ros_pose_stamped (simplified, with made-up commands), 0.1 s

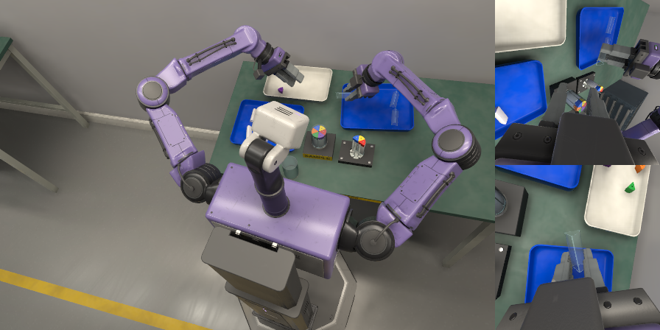R 563 -48 102, 0 50 -87, 85 46 26, 21. L 521 123 177, 0 -70 -71, 0 -71 70, 34. Base. Camera -252 -227 1257, 35 31 -88, 37 -91 -17
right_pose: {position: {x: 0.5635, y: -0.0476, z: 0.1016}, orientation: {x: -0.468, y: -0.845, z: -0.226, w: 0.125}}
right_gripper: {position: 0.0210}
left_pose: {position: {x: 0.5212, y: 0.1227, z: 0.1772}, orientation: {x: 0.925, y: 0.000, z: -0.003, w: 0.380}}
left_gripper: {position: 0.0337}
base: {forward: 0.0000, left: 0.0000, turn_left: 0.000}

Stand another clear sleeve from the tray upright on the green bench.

right_pose: {position: {x: 0.5327, y: -0.0180, z: 0.1175}, orientation: {x: -0.614, y: -0.707, z: -0.264, w: 0.232}}
right_gripper: {position: 0.0165}
left_pose: {position: {x: 0.5214, y: 0.0898, z: 0.1807}, orientation: {x: 0.925, y: 0.001, z: -0.005, w: 0.380}}
